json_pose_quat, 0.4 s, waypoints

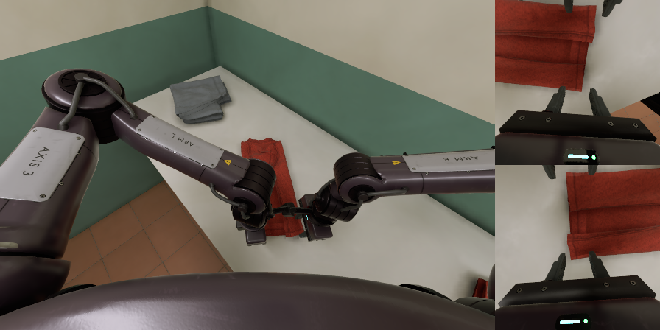R 309 -166 62, 8 11 -99, 99 10 9, 45. L 299 -25 67, 9 -7 -99, -99 -10 -9, 46. Base. Head 0 54. Camera 128 -2 637, 58 0 -81, 0 -100 0
{"right": {"position": [0.309, -0.166, 0.062], "rotation": [0.007, -0.668, -0.741, -0.067], "gripper": 0.045}, "left": {"position": [0.299, -0.025, 0.067], "rotation": [0.004, -0.739, 0.671, -0.060], "gripper": 0.046}, "base": [0.000, 0.000, 0.000], "head": [0.000, 0.949]}

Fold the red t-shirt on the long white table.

{"right": {"position": [0.305, -0.166, 0.047], "rotation": [0.007, -0.669, -0.741, -0.067]}, "left": {"position": [0.298, -0.040, 0.048], "rotation": [0.000, -0.738, 0.671, -0.068]}, "head": [0.000, 0.947]}
